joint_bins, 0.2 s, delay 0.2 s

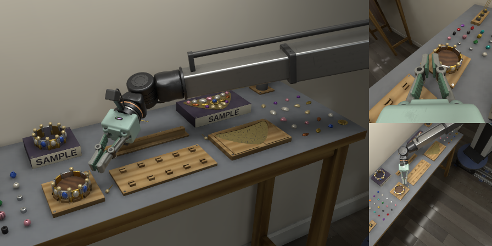R joints 10 81 237 238 72 -60 89, 1092 2 928, 59 73 -34, 79 -62 3, 6. Torso joints 661. Base. Camera 1120 754 1447, -24 -83 -50, -96 28 0

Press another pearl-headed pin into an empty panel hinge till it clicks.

128 128 129 129 127 127 128 21 128 128 128 128
